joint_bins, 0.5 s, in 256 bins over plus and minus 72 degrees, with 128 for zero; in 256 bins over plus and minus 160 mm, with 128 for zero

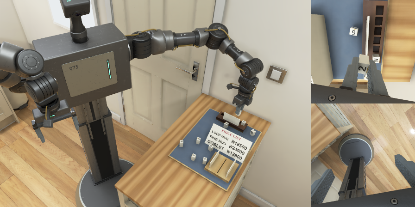R joints 154 25 -128 141 -43 32 -159, 335 -192 432, 0 0 -100, 0 -100 0, 110. L joints 89 82 -111 75 -69 6 96, 364 697 149, 0 0 -100, -21 98 0, 17. Torso joints 910. Base. Camera 1027 -174 1129, -65 35 -68, 47 88 0

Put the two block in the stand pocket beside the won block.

128 128 128 128 128 128 128 255 115 119 113 107 152 144 140 0 127 128 128 128
